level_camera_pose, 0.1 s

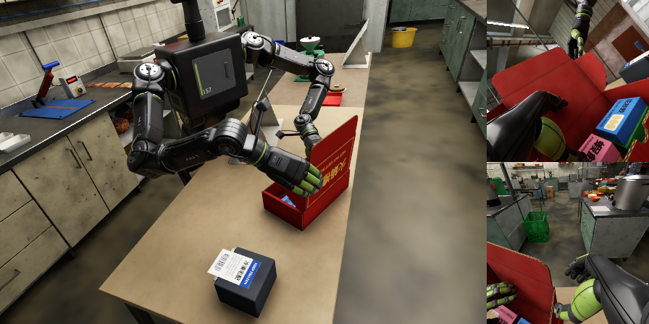R 91 441 558, 37 80 47, 75 3 -66, 54, tips 16 14 125, 21 82 125, 4 83 125, -12 81 121, -27 82 109. L 172 577 739, 9 73 -68, -11 68 72, 93, tips 17 3 124, 21 -103 125, 4 -106 125, -12 -106 122, -28 -102 103. Base. Camera 1455, -8 56 82, 99 14 0
R523610390537580547575503434054t500500500i500500500m500500500r500500500l500500500 L543644435509573432489568572093t500500500i500500500m500500500r500500500l500500500 B500500500

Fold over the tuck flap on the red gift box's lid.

R527604393528588537574505433050t500503500i500497500m500499500r500498500l500499500 L543645435509573432489568572096t502505499i500498500r499499499l500499499
